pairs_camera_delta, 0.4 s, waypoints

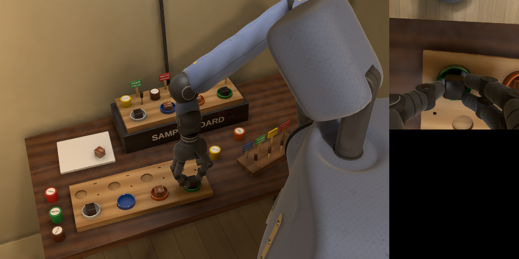R -8 160 1678, 3 75 67, -94 25 -23, 25, tips 0 -25 177, 15 23 179, -15 22 179. Base. Camera 1298, -4 -75 -66

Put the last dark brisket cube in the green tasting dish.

position x=+1 y=+4 z=+4 rotation rx=+0.0 ry=+0.0 rz=+0.1 grip=+13 thumb thumb_x=+0 thumb_y=-7 thumb_z=-1 index index_x=+0 index_y=+7 index_z=-1 middle middle_x=+0 middle_y=+8 middle_z=-1 | base forward=+0 left=+0 turn_left=+0.0
